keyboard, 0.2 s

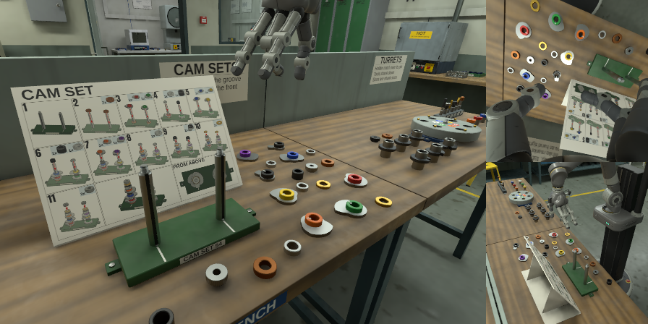R 94 66 582, 1 100 0, -64 1 -77, 64, tips 0 -53 176, 30 125 157, 0 34 161, -30 125 157. Camera 362, 1 43 90, 100 -3 0

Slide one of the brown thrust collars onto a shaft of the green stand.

> a12 f9 s6 x12 thumb 0 8 -10 middle 0 -2 -2
